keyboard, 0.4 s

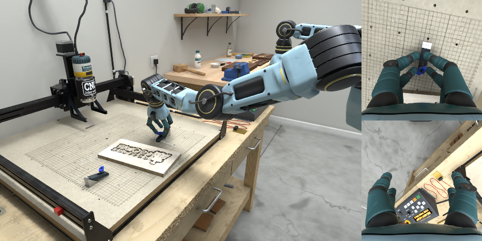R 403 273 977, 0 100 0, -98 0 -20, 112, tips 19 -66 131, 19 66 131, -19 66 131, -19 -66 131. L -82 436 905, 8 94 33, 92 6 -39, 4, tips 19 9 131, 19 -11 131, -19 -16 132, -19 17 132. Camera 481, 0 40 92, 100 0 0

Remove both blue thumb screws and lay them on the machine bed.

L> a13 s2 k2 q49 l3 x4 thumb 0 -11 -6 index 0 15 -8 middle 0 19 -9 ring 0 -20 -9
